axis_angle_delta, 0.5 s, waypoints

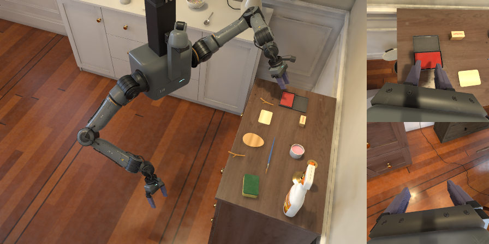R 455 -367 554, 57 -6 -82, 26 -93 25, 94. L 516 416 1049, 55 19 -81, 31 -95 -1, 36. Base. Camera 1142 -745 2236, -49 38 -78, 61 80 1

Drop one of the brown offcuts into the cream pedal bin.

right position: 0.0 0.0 0.0
left position: -0.2 -8.3 -3.9; rotation: -0.16 0.19 -0.97 4.6
base: 0.0 0.0 0.0
